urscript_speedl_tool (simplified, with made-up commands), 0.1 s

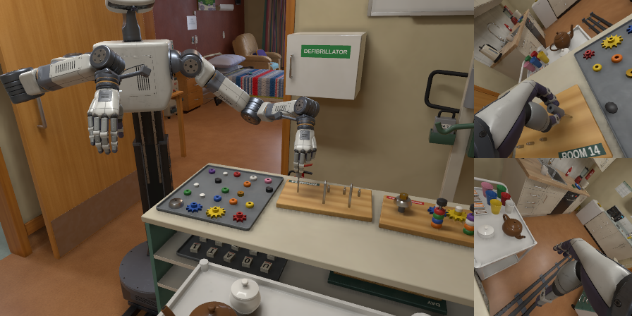R -332 310 874, 0 100 0, 12 0 -99, 96, tips 15 -12 123, 21 106 124, 4 106 125, -13 107 122, -28 104 102. L 215 518 1132, 0 100 0, 19 0 98, 13, tips 15 -34 124, 24 -62 125, 7 -61 125, -10 -43 56, -22 -42 51. Base. Camera 640, -1 39 92, 100 2 0

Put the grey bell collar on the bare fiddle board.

right: speedl(in_tool([0.000, 0.000, 0.000, 0.00, 0.00, 0.00]), a=5)
right: rq_move(0)
right: set_thumb([0.000, 0.000, 0.000])
right: set_index([0.000, 0.000, 0.000])
right: set_middle([0.000, 0.000, 0.000])
right: set_ring([0.000, 0.000, 0.000])
right: set_little([0.000, 0.000, 0.000])
left: speedl(in_tool([-0.001, 0.000, 0.016, 0.00, 0.00, 0.00]), a=5)
left: rq_move(255)
left: set_thumb([0.000, 0.000, 0.000])
left: set_index([0.000, 0.000, 0.000])
left: set_middle([0.000, 0.000, 0.000])
left: set_ring([0.000, 0.000, 0.000])
left: set_little([0.000, 0.000, 0.000])
set_base([0.000, 0.000, 0.00])
